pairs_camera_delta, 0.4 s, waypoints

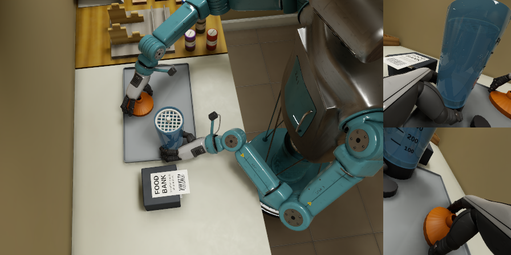R -185 -89 1265, 0 44 90, -66 67 -33, 92, tips 15 -5 124, 21 102 125, 4 102 125. L -66 49 1186, -62 -23 75, 67 -65 35, 66, tips 16 -7 124, 22 -87 125, 5 -89 125. Base. Camera 1119, 0 -44 -90

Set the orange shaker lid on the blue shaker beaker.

R: position x=-1 y=-5 z=-11 rotation rx=+0.0 ry=-0.1 rz=-0.2 grip=-18 thumb thumb_x=+2 thumb_y=+49 thumb_z=-5 index index_x=-1 index_y=-32 index_z=+2 middle middle_x=+0 middle_y=-16 middle_z=+0 | L: position x=+0 y=+0 z=+2 rotation rx=+0.2 ry=+0.3 rz=-0.1 grip=-15 thumb thumb_x=+4 thumb_y=-44 thumb_z=-10 index index_x=-1 index_y=+29 index_z=-4 middle middle_x=+0 middle_y=+15 middle_z=-2
